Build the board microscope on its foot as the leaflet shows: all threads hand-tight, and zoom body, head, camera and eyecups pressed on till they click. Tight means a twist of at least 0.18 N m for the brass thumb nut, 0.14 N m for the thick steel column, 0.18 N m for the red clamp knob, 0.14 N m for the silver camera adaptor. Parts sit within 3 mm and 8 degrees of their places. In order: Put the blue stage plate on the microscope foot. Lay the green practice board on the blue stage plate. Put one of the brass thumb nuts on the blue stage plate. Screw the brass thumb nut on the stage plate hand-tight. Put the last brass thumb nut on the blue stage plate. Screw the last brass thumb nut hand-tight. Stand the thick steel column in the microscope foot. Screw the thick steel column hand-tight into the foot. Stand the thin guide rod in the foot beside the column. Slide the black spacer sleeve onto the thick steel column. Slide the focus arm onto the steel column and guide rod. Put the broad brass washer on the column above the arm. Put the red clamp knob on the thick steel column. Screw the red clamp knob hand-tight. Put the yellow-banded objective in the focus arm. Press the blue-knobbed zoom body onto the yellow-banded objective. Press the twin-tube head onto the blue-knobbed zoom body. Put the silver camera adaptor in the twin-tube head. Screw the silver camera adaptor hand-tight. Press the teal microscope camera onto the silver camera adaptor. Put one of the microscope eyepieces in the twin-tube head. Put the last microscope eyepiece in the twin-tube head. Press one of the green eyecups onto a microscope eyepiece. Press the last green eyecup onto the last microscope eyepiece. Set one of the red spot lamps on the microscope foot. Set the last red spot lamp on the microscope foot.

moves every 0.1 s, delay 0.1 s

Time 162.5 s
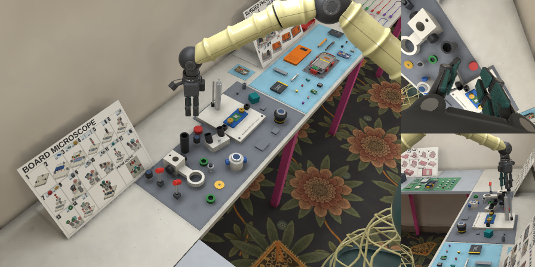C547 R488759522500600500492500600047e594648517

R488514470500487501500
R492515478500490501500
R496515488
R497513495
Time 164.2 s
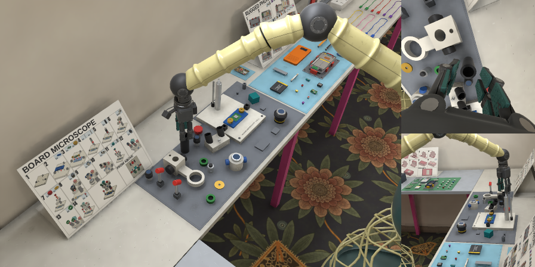C547 R482774510500600501474499597047e587658513

R500509500e499506502
R500504499e499503500
R500502499
R501500500500500500482
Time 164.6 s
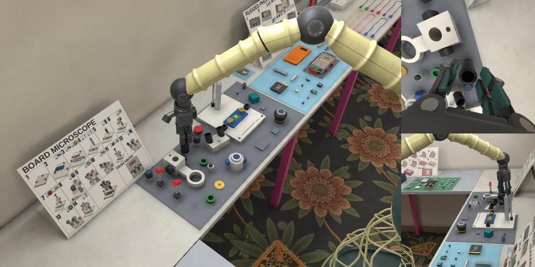C547 R482777510500600501474499597047e586659513

hold
R500500500
hold
hold
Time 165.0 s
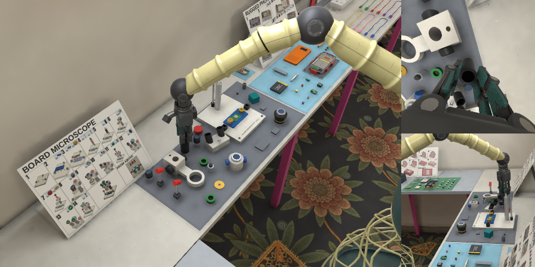C547 R482777510500600501474499597034e586659513

R500500500500500500493
R500500500500500500504
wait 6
R500501500
hold
hold
R500498500
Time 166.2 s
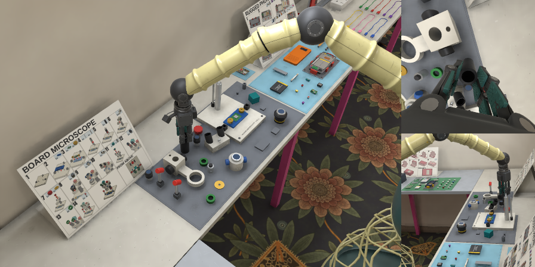C547 R482777510500600500474500597034e586660514

R500493500500499500500
R501480501
R503468504500497500500
R508457513500488500500
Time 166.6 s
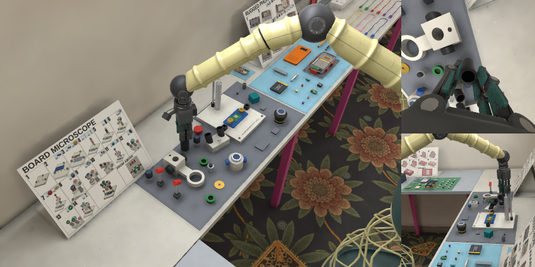C547 R483770511500600501472499596034e589655514

R514455523500479500500
R519459532499471500500
R523466537500466500500
R524469540500463500500
